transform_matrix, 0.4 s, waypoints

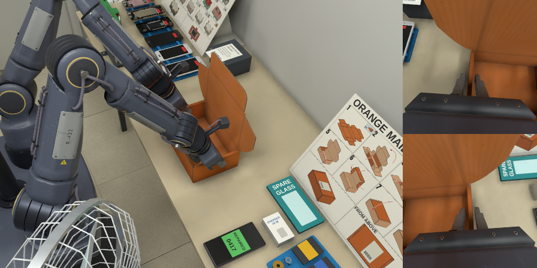R 526 -153 64, 53 1 -85, 1 -100 0, 22. L 525 71 67, 53 0 -85, 0 -100 0, 22. Base. Camera 149 -734 977, 31 57 -76, 90 -44 3
right matrix: 0.851 0.010 0.526 0.526 0.007 -1.000 0.008 -0.153 0.526 -0.003 -0.851 0.064; gripper: 0.022
left matrix: 0.850 0.002 0.527 0.525 0.001 -1.000 0.004 0.071 0.527 -0.003 -0.850 0.067; gripper: 0.022
base: 0.000 0.000 0.000

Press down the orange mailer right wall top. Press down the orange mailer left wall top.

right matrix: 0.974 0.004 0.228 0.503 0.003 -1.000 0.005 -0.152 0.228 -0.004 -0.974 0.101; gripper: 0.000
left matrix: 0.973 0.005 0.230 0.501 0.005 -1.000 0.004 0.070 0.230 -0.003 -0.973 0.103; gripper: 0.000
